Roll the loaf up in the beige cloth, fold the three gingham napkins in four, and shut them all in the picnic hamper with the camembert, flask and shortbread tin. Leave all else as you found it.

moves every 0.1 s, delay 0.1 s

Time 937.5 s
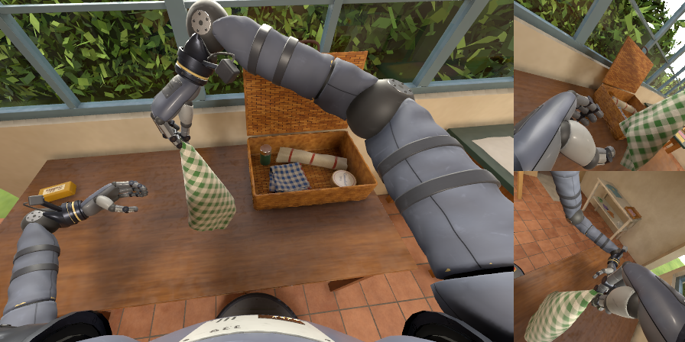C552 R461577330500600500415500447000t516549624i523557627m504546625r488547622l472549609e551548318 L410631325596526494494500400050t515486625i521421625m504421625r487420622l472419609e399620234 E500552

hold
hold
hold
R501500500501501500500
R501500501503501501500
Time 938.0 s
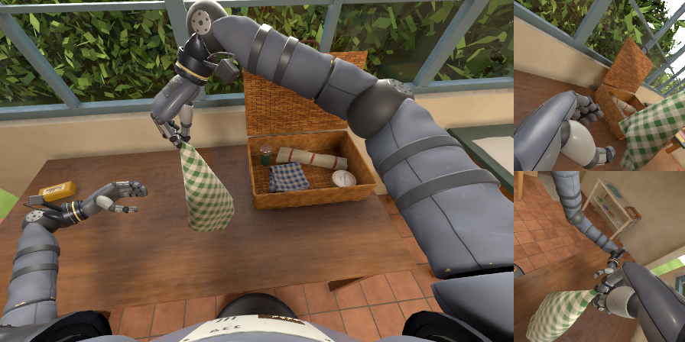C552 R461577330500600500415500448000t516549624i523557627m504546625r488547622l472549609e551548318 L410631325596526494494500400050t515486625i521421625m504421625r487420622l472419609e399620234 E500552

R501499501507502503500
R501499502510504504500
R502500503512505504500
R502501504514505505500
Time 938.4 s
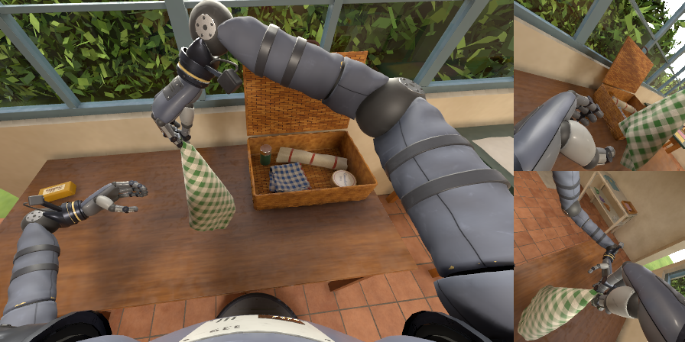C552 R461577331496599512413502452000t516549624i523557627m504546625r488547622l472549609e555548319 L410631325596526494494500400050t515486625i521421625m504421625r487420622l472419609e399620234 E500552

R501500503515505505500
R501500503514505505500e517492499
R501500503514505505500
R502500503515505505500
